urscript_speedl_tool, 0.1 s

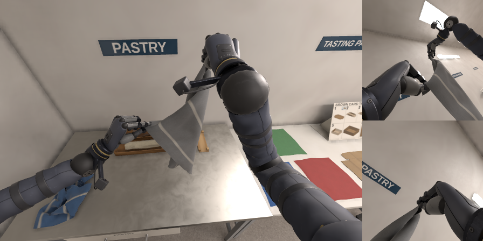R 75 130 429, -4 52 85, -6 -85 52, 0, tips 13 48 123, 23 50 125, 4 49 125, -13 47 122, -27 49 109. L -113 314 350, 79 19 58, -18 98 -7, 0, tips 15 -38 125, 17 -52 126, 6 -45 62, -10 -43 56, -22 -42 51. Base. Head -6 40. Camera 1650, 0 64 77, 100 0 0

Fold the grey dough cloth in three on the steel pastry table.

speedl(in_tool([0.041, -0.068, 0.021, 0.17, 0.49, -0.20]), a=5) # right
rq_move(255) # right
set_thumb([0.000, 0.000, 0.000]) # right
set_index([0.000, 0.000, 0.000]) # right
set_middle([0.000, 0.000, 0.000]) # right
set_ring([0.000, 0.000, 0.000]) # right
set_little([0.000, 0.000, 0.000]) # right
speedl(in_tool([-0.102, -0.035, -0.094, -0.42, 0.21, 0.01]), a=5) # left
rq_move(255) # left
set_thumb([0.000, 0.000, 0.000]) # left
set_index([0.000, 0.000, 0.000]) # left
set_middle([0.000, 0.000, 0.000]) # left
set_ring([0.000, 0.000, 0.000]) # left
set_little([0.000, 0.000, 0.000]) # left
set_base([0.000, 0.000, 0.00])
set_head([0.00, 0.00])
